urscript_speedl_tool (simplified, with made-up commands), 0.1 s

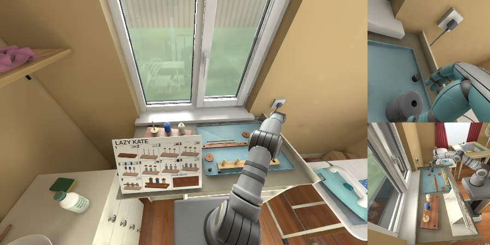R 552 612 552, -1 100 0, 75 0 66, 55, tips 12 5 104, 18 72 105, 4 73 105. Base. Camera 717, 0 69 72, 100 0 0

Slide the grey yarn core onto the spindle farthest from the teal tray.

speedl(in_tool([-0.001, 0.001, 0.027, 0.00, 0.00, 0.00]), a=5)
rq_move(81)
set_thumb([0.000, 0.000, 0.000])
set_index([0.000, 0.000, 0.000])
set_middle([0.000, 0.000, 0.000])
set_base([0.000, 0.000, 0.00])
